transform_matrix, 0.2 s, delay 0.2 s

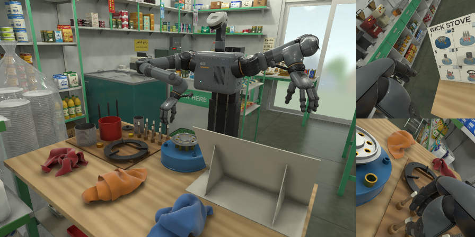R 440 -100 132, 0 0 -100, 98 -20 0, 20, tips 17 29 123, 25 65 124, 6 65 125, -13 41 66. L 399 523 332, 0 0 -100, -70 -71 0, 96, tips 17 13 122, 29 -106 123, 6 -107 125, -18 -107 121. Camera 1417 636 579, -78 -53 -33, -57 82 2
right matrix: 0.201 0.980 0.002 0.440 0.980 -0.201 -0.001 -0.100 -0.001 0.002 -1.000 0.132; gripper: 0.020; thumb: 0.017 0.029 0.123; index: 0.025 0.065 0.124; middle: 0.006 0.065 0.125; ring: -0.013 0.041 0.066
left matrix: 0.711 -0.703 -0.001 0.399 -0.703 -0.711 0.003 0.523 -0.002 -0.001 -1.000 0.332; gripper: 0.096; thumb: 0.017 0.013 0.122; index: 0.029 -0.106 0.123; middle: 0.006 -0.107 0.125; ring: -0.018 -0.107 0.121

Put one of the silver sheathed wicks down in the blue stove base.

right matrix: 0.216 0.976 0.002 0.442 0.976 -0.216 -0.001 -0.105 -0.001 0.002 -1.000 0.109; gripper: 0.007; thumb: 0.017 0.036 0.123; index: 0.025 0.059 0.124; middle: 0.006 0.057 0.125; ring: -0.013 0.041 0.067
left matrix: 0.711 -0.703 -0.001 0.399 -0.703 -0.711 0.003 0.522 -0.003 -0.001 -1.000 0.332
